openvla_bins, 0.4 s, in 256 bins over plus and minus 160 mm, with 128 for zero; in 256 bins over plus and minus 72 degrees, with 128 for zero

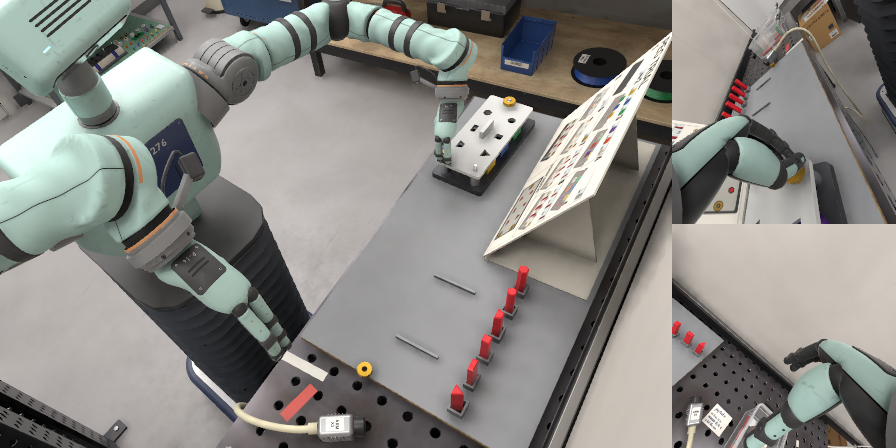R -93 101 540, 17 61 77, 75 43 -51, 81, tips 13 -10 103, 18 89 104, 3 89 105. L 227 -148 1078, 17 61 77, 20 -79 58, 2, tips 27 -38 100, 18 -52 105, 3 -52 104. Base. Camera 866, -18 -61 -78

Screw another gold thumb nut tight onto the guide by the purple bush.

128 128 128 128 128 128 255 128 128 128 128 128 128 128 128 128 128 128 128 128 128 128 88 129 145 131 128 115 130 128 118 129 128 128 128
